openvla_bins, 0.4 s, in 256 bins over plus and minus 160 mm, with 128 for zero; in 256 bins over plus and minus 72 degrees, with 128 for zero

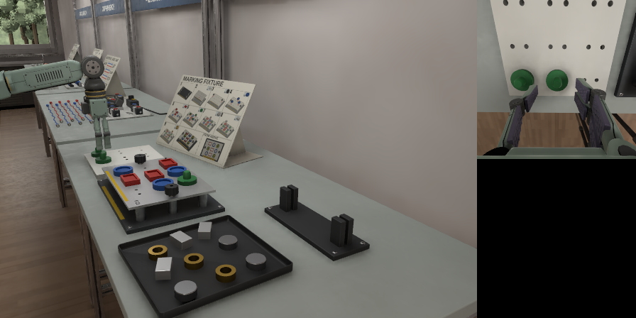R -459 -58 1337, 0 95 31, 48 27 -83, 66. Base. Camera 1305, 0 -95 -31

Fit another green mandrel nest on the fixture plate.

128 154 137 128 128 128 141 128 128 128
